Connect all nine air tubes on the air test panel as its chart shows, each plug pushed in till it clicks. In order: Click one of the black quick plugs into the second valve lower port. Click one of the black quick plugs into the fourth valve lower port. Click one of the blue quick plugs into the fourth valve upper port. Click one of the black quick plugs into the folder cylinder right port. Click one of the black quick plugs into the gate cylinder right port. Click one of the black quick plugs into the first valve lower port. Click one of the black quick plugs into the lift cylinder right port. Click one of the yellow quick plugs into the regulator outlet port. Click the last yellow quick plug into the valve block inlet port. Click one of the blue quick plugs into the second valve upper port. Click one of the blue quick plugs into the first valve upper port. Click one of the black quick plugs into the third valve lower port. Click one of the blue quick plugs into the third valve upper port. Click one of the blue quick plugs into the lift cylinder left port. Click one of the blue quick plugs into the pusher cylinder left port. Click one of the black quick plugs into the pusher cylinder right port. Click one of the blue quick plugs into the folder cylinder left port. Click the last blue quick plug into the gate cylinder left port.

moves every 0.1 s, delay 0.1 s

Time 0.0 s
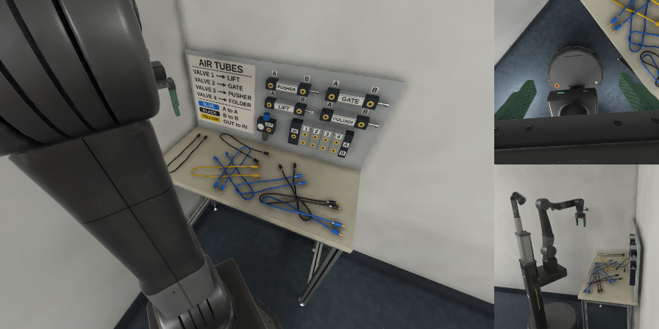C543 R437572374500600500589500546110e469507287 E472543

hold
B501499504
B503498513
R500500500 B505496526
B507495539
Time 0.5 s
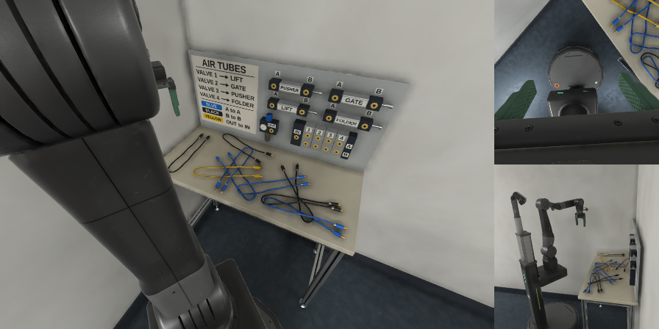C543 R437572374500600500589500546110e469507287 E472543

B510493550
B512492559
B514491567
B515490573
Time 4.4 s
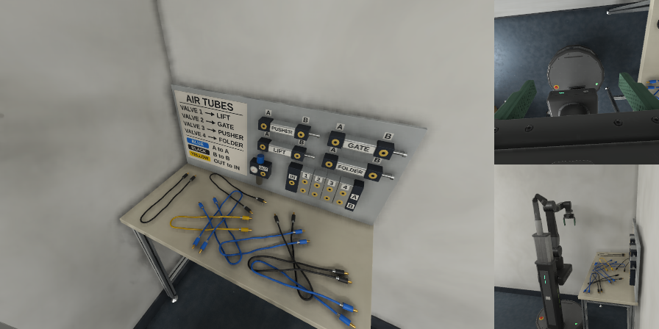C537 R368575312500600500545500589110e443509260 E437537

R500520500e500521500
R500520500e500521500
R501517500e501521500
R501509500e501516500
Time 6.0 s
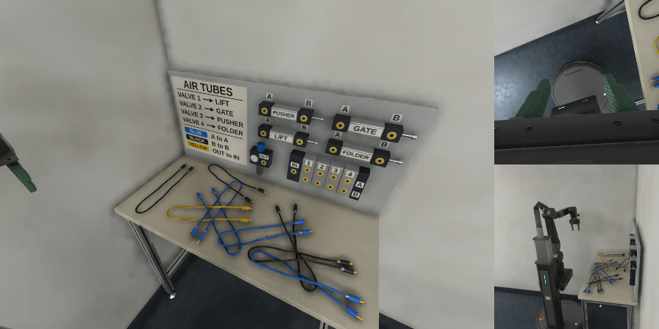C537 R382574329490599510570500571069e450509256 E437537

R551503538507517504500
R553505534506514503500
R555507531506512502500
R556509527505511501500
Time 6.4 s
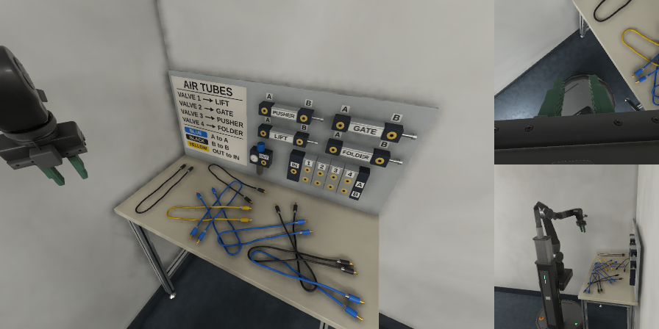C537 R403576346486597522586501551032e452509250 E437537

R557511523505510501500
R558514519505509501500
R559516515504508500500
R559518511503507500500
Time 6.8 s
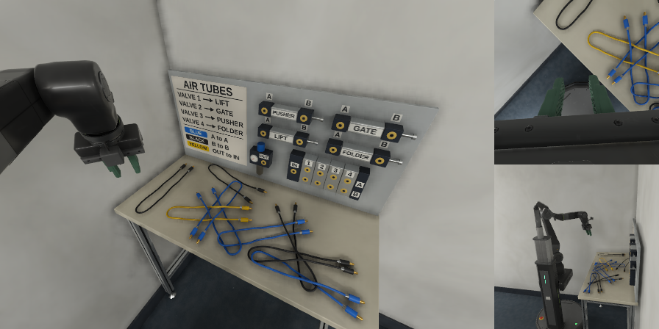C537 R428581356487594530593501537032e449509248 E437537

R559520508503506500500
R558523504503506500500
R557525501502505499500
R557526502502504499500
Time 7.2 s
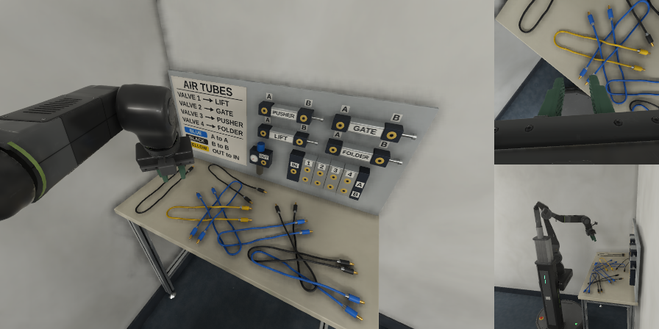C537 R453589359489593535596501528032e446509251 E437537

R556527505502504499500
R555528509501503499500
R555528513501503499500
R554528516501503500500
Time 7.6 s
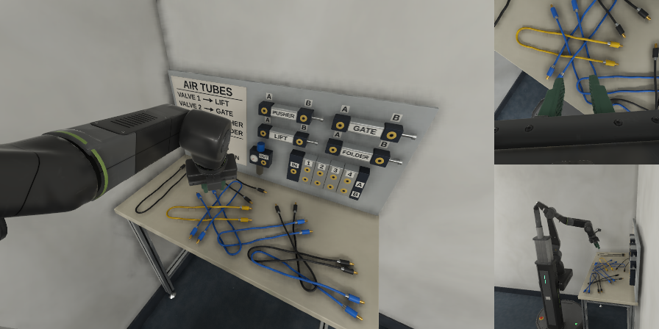C537 R477600362491592538597500523032e446509262 E437537

R553527519501503500500
R552527521501502499500
R551527522501502499500
R550528522501502500500
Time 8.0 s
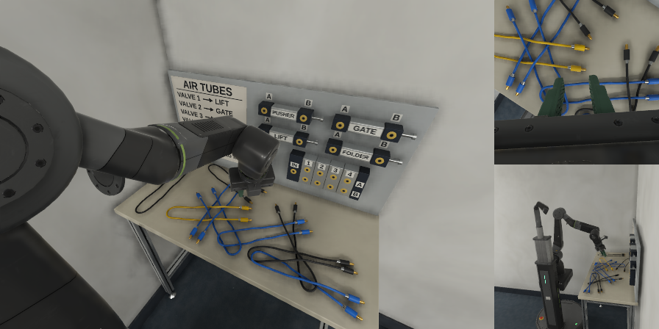C537 R500612369492591540598500519032e456511282 E437537

R549530522501502500500
R541535519502502499500
R528541514501502499500
R515540507
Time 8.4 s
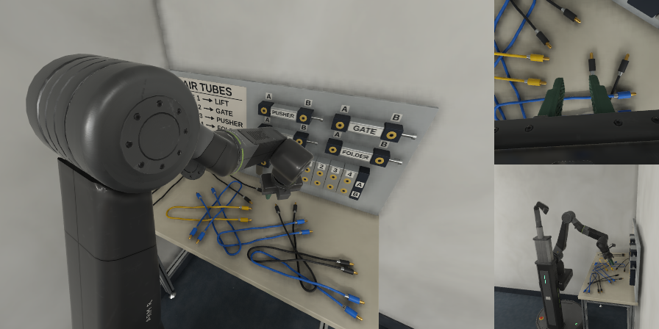C537 R520626378493591541599501516032e471519299 E437537

R506534503
R500521500
R498508500
hold
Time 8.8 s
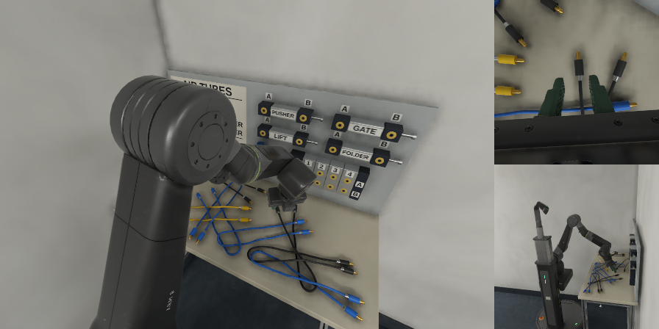C537 R525640380493591541599500515032e477525307 E437537

hold
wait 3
R498499499
hold
hold
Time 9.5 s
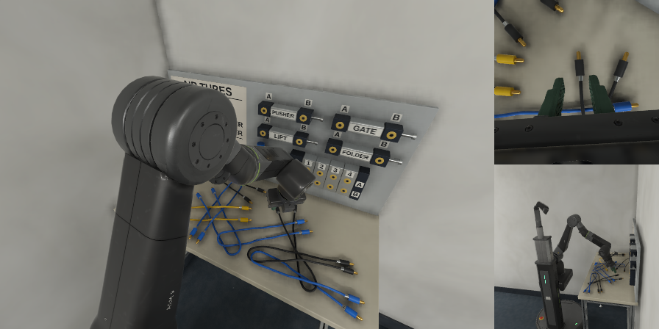C537 R524640380493591541599500515032e477525307 E437537

R499500501
R500504506
R501509511
R501516512
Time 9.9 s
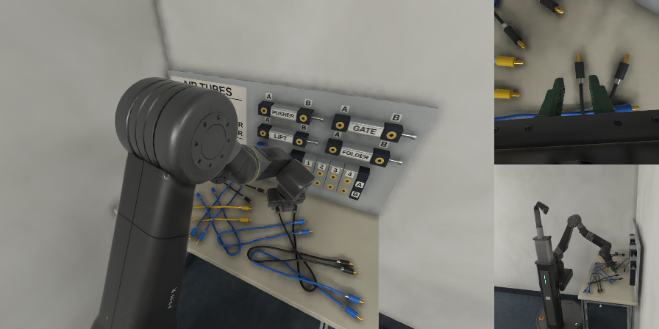C537 R525642382493591541599500515032e478526308 E437537

R500521510
R499519507
R498515503
R498508501
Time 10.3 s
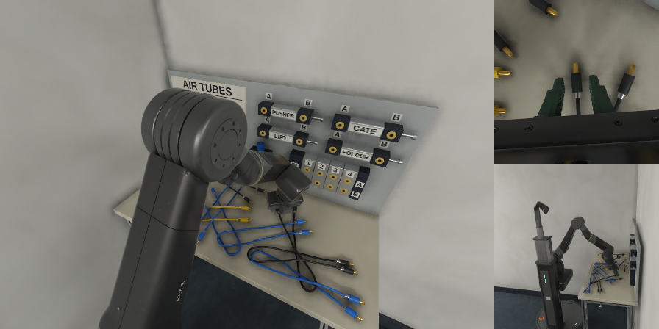C537 R525650386493591541599500515032e481531314 E437537

hold
hold
R499500500501500500468
hold
hold
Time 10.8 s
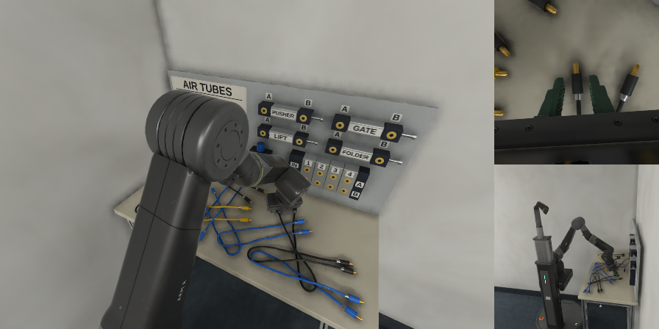C537 R525651386493591542599500515032e481532315 E437537

hold
hold
hold
hold
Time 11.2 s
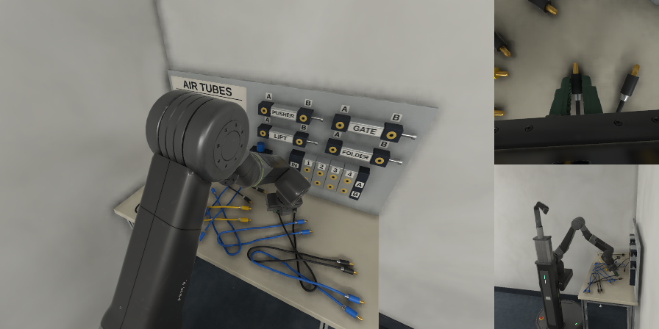C537 R525651386493590542599500515014e481532315 E437537

hold
R502488499
R505474499500502500500
R509459496500505500500
R513454492500509499500
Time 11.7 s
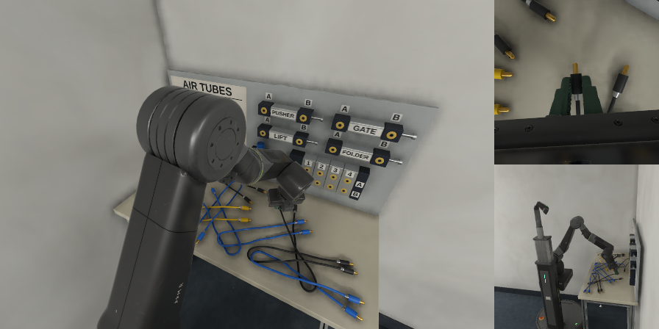C537 R526644386494590542599500513014e480530312 E437537

R521461484500516499500
R527473477499522500500
R530484474500525500500
R530491476500526500500
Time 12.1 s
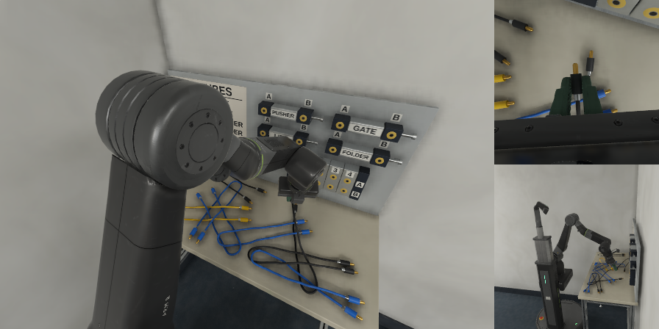C537 R537629379505591542599500487014e477523303 E437537

R530497493500523500500
R529501511499518500500
R522504521499511499500
R513503520500506499500
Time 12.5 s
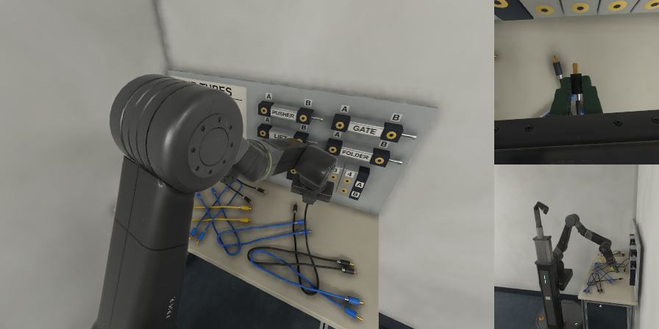C537 R549629378517591538591500458014e479524303 E437537

R505501512
hold
R499499500
hold
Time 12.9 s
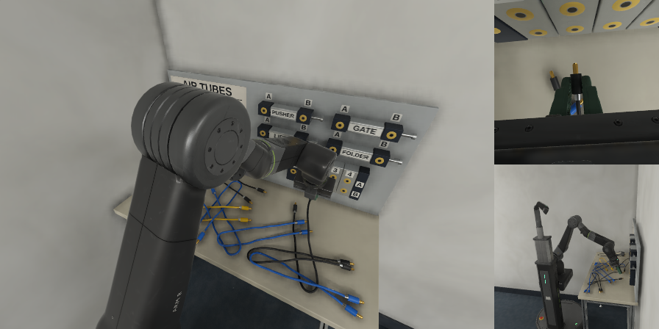C537 R552629382519591537589500455014e481527308 E437537

R500499501
R505496508
R510492515500499500500
R509494515
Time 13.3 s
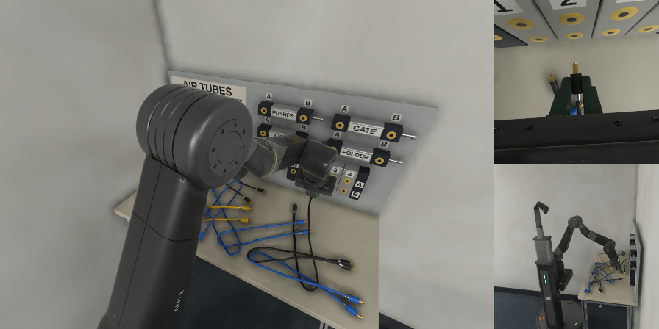C537 R554628385519591537589500455014e482528309 E437537

R505498510
R503498508
R503498508
R503500509
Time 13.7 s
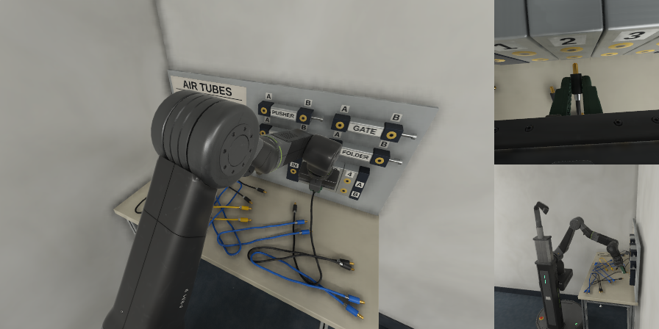C537 R557627389519591538590500456014e484531312 E437537

R504499510
R505499512
R506499513
R504499510
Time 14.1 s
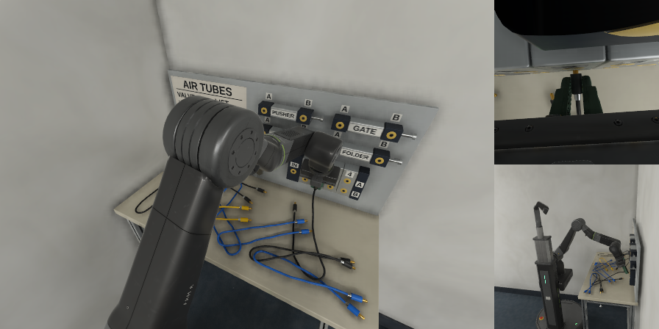C537 R559627393518591537590500456014e486534315 E437537

hold
hold
R500499502
R498499498
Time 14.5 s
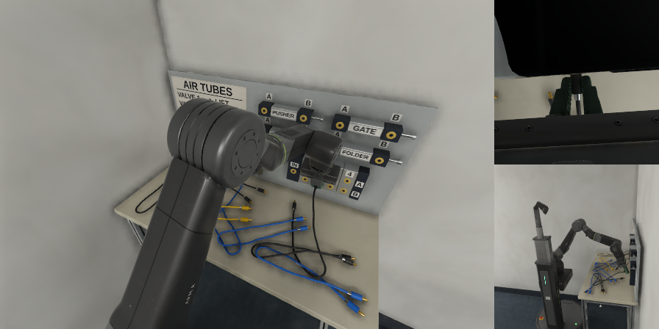C537 R559627394518591536590500456014e487535316 E437537

hold
hold
R498498498
hold
hold
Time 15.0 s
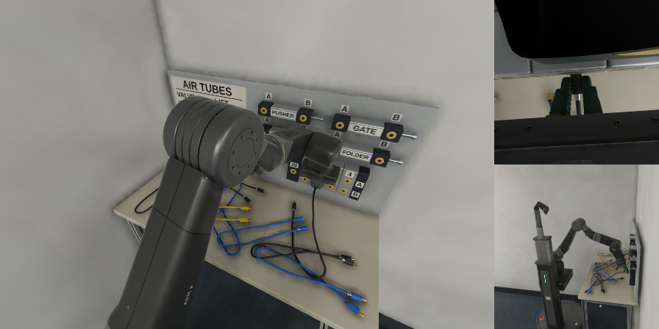C537 R559628394519591538590500456014e486534315 E437537

R498499498500500500519
hold
hold
hold
R497494496500502500500
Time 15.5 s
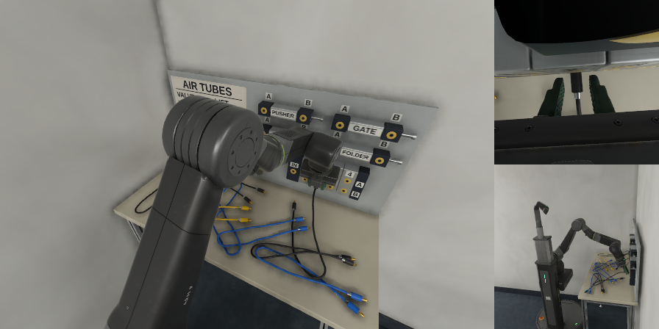C537 R559627393519591538590500456033e486533314 E437537

R494483489499504500500
R491472477498509501500
R491466464497516502500
R495473456496523503500
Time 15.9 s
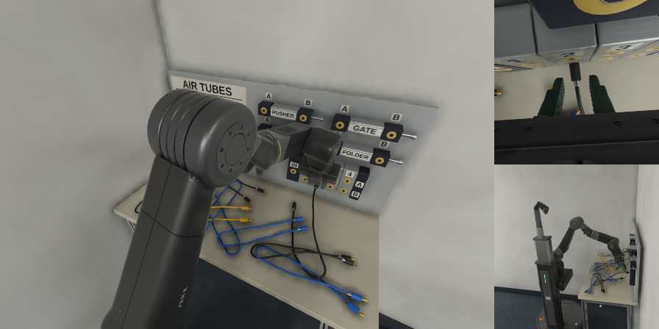C537 R557621388521591535586500449033e482529310 E437537

R503490453495527504500
R509504454495529505500
R512509454496530505500
R511509454496530506500
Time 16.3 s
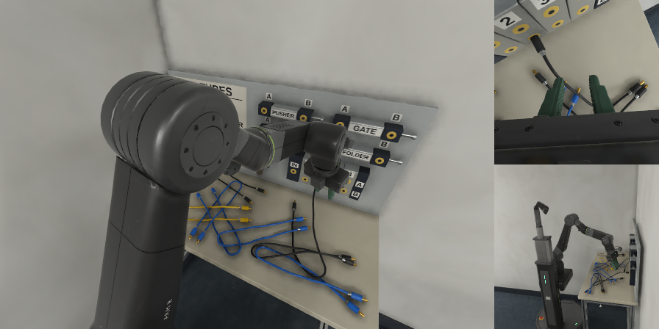C537 R558615369526594521561500421033e478523301 E437537

R511509454497530506500
R510509455498530506500
R509510456498530506500
R508516461499529506500
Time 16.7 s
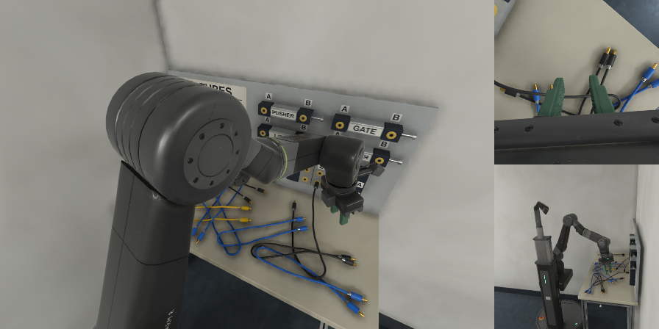C537 R563620350523597506521501402033e481523298 E437537

R505530471499526506500
R502537482500520505500
R500534492500514503500
R499523497500508501500
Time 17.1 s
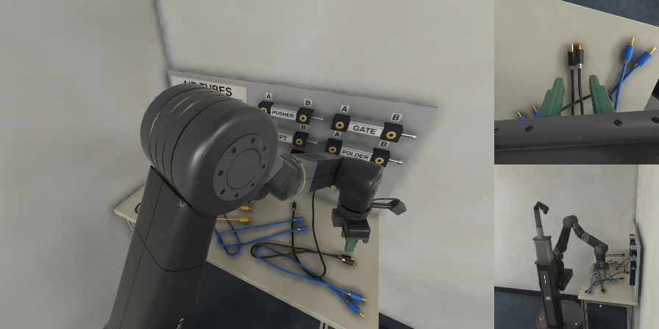C537 R566631337515599497483500401033e488526298 E437537

R498511499
hold
hold
hold
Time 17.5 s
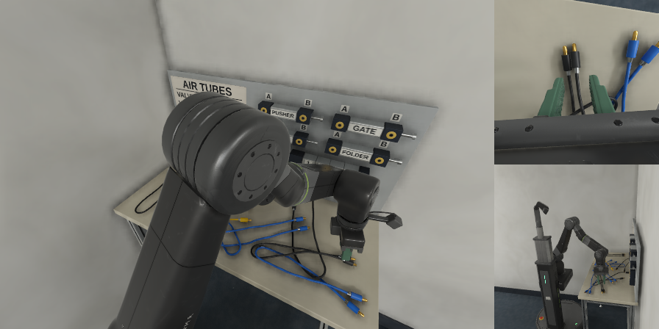C537 R565638336513599496476500403033e491528300 E437537

R502504500500500500492
R505510499
R507517498500499500500
R507520497
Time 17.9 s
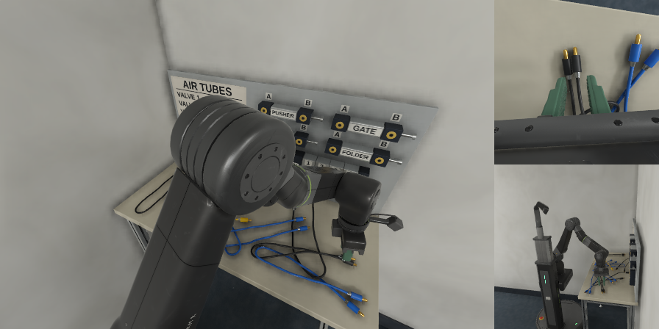C537 R567641336513599496476500403025e492529301 E437537

R504517494
R499511490
R497505488
R497501489
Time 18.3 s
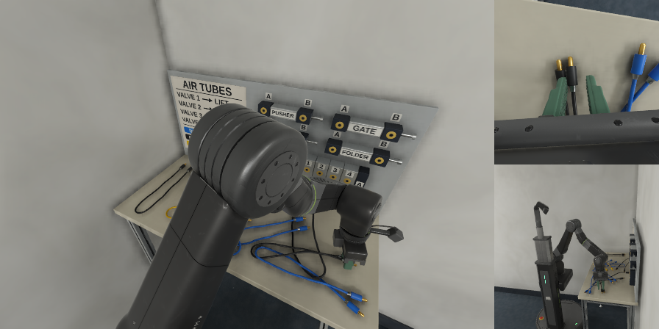C537 R569647333513599496477500403025e496532302 E437537

R500501494
R502503499
R503505501
R502504500
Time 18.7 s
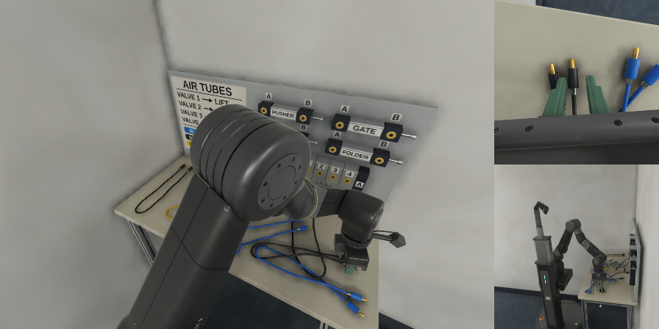C537 R569649331513599497477500403025e497532301 E437537

R500502499
hold
hold
hold
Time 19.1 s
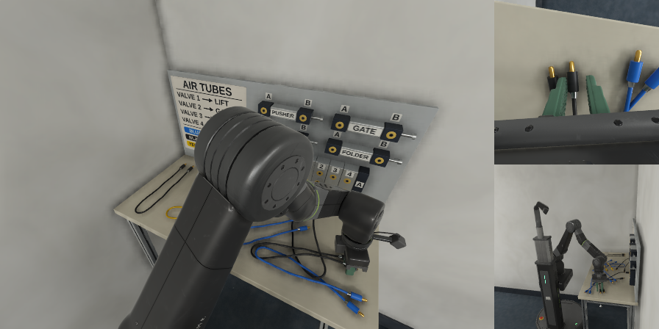C537 R570650331513599497477500403025e498533302 E437537

R499499500500500500476
hold
hold
hold
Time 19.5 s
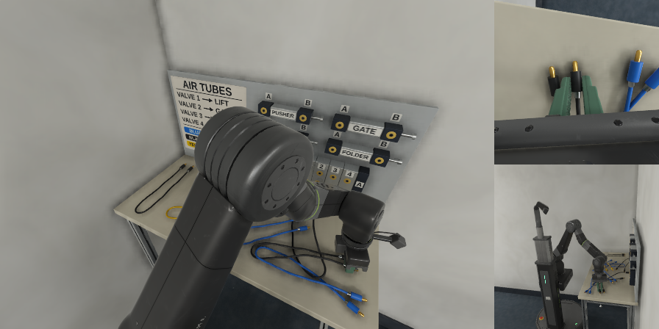C537 R570650331513599496477500403014e498533302 E437537

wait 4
R499486503500497499500
R500472507500494498500
R500457513500490497500
R500451517500486497500
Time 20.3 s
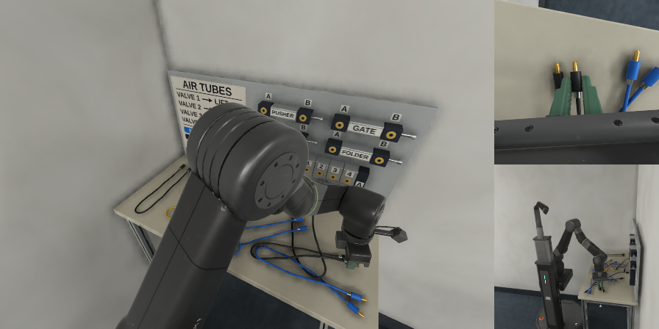C537 R570644333515599497481500402014e495530301 E437537

R499460518500480495500
R497476518500475494500
R495488517500473494500
R495493517501473494500
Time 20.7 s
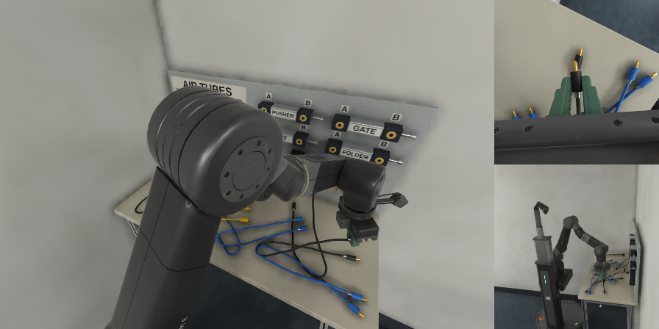C537 R570628340521598502510500400014e488525298 E437537

R495496517503473494500
R495497516503473494500
R494496516504473494500
R494496518504472494500
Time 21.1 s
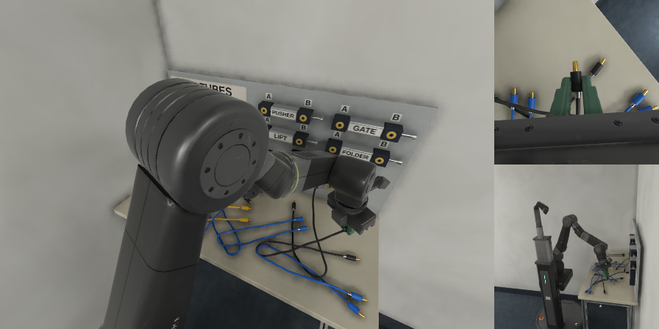C537 R568627348527595515548500412014e485523297 E437537

R497497523504472495500
R502499530505473496500
R510501538505478497500
R515503542504483498500
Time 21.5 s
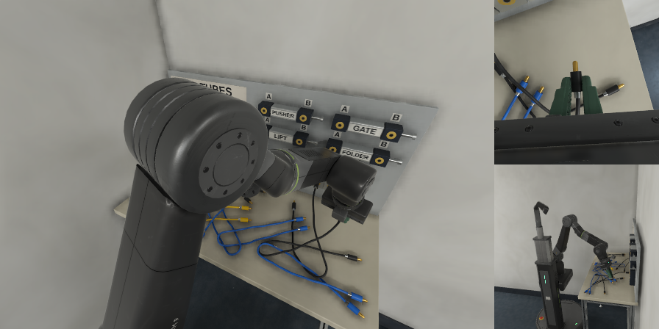C537 R568626358524592531579500439014e486524298 E437537

R514504536502489499500
R510502526502494499500
R505500513501497499500
R501499504
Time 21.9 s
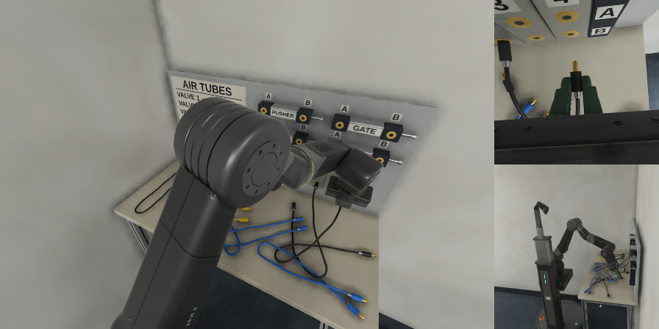C537 R574627373520590539589500454014e492531305 E437537

hold
hold
R501499506
R503498512
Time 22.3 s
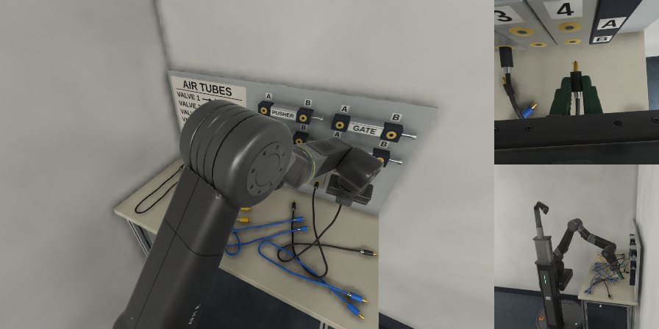C537 R574627374520590539589500455014e493532306 E437537

R504499513
R504499510
R503499507
R502499506
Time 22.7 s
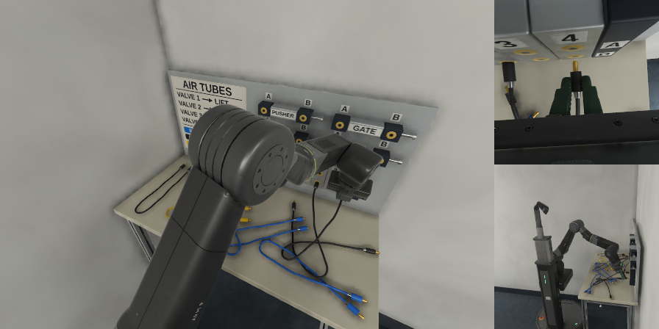C537 R576627379520590539589500455014e495535309 E437537

hold
hold
hold
R503499509500499500500
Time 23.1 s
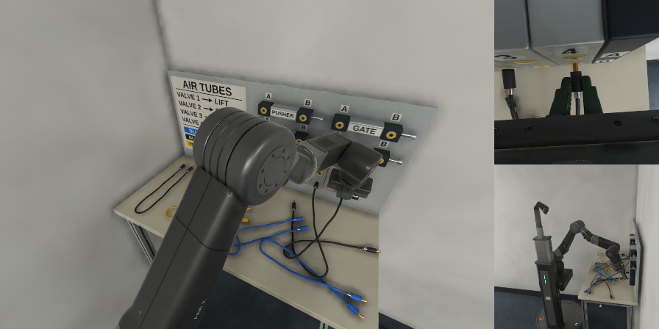C537 R577627381520590539589500455014e495536310 E437537

R507499516
R506499514501499499500
hold
hold
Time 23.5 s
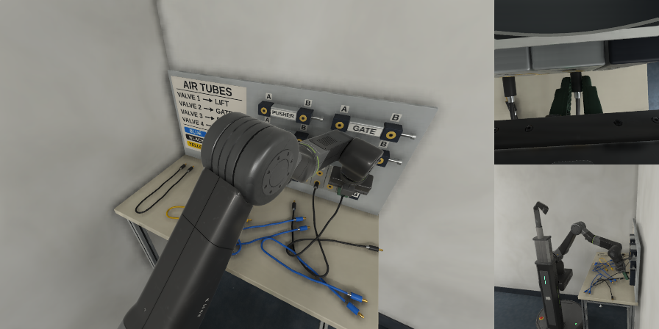C537 R579627384518591537590500456014e498539313 E437537

R500499502
R497499498
R497499497
hold
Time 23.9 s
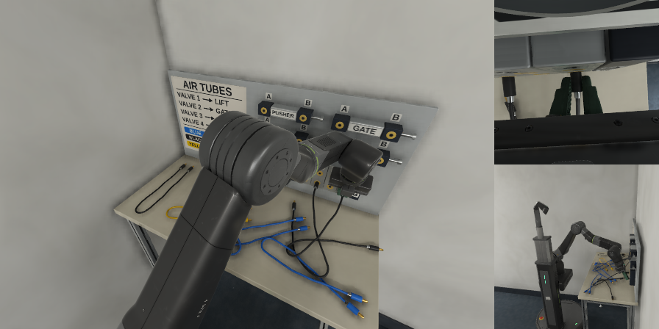C537 R579628383520590539590499456014e497538312 E437537

hold
R497499498500499501519
hold
hold
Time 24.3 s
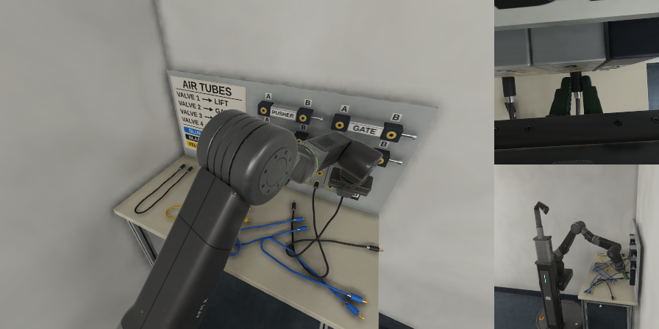C537 R578628383520590539590500456014e496537311 E437537

hold
R499498498500501500500
R496489492500503500500
R492477484500507500500
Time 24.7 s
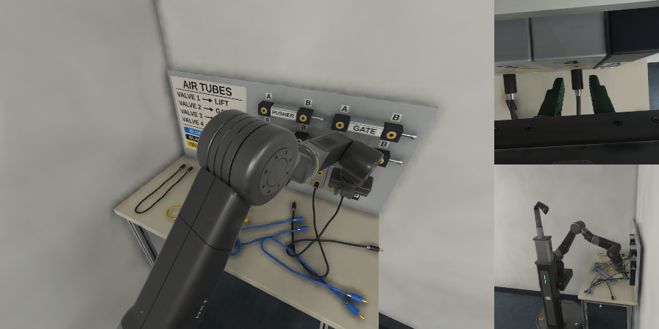C537 R578627382519590539590500456033e496537311 E437537

R488468472500513500500
R485467462500519500500
R487480455499524500500
R489496452499527500500
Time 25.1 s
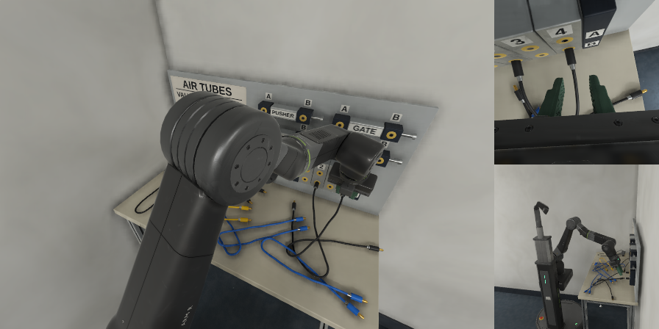C537 R574616371526590535580500440033e488527302 E437537

R491506452499529500500
R491508452499529500500
R490509452500529500500
R490509452500529500500
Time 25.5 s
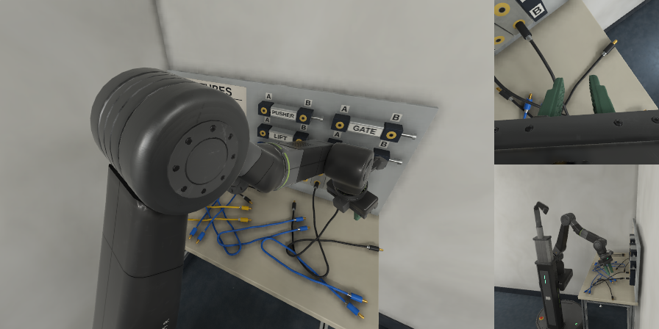C537 R570616351537590521549500413033e480520293 E437537

R490508451500529500500
R490509451499529500500
R489510452499529501500
R489513455500528501500
